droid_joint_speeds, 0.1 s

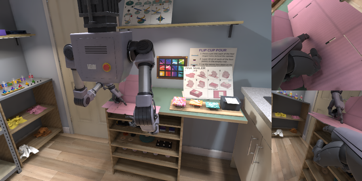R joints -45 8 95 -93 51 87, 135 -89 756, -4 48 -88, 69 64 32, 3, tips 32 76 90, 30 143 97, 5 43 74, -11 40 66, -27 37 61. L joints 1 5 101 -152 99 100, 368 139 825, -2 24 -97, -7 97 25, 4, tips 33 -77 90, 31 -148 91, 5 -44 74, -11 -40 66, -27 -37 60. Torso joints 741. Base. Camera -846 -445 1448, 89 29 -36, 29 -96 -4

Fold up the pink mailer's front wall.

[0.32, -0.06, -0.33, 0.13, 0.21, -0.08, 0.97, 0.000, 0.000, 0.000, 0.000, 0.000, 0.000, 0.000, 0.000, 0.000, 0.000, 0.000, 0.000, 0.000, 0.000, 0.000, 0.00, 0.00, 0.00, 0.00, 0.00, 0.00, 1.00, 0.000, 0.000, 0.000, 0.000, 0.000, 0.000, 0.000, 0.000, 0.000, 0.000, 0.000, 0.000, 0.000, 0.000, 0.000, 0.000, 0.000, 0.000, 0.00]
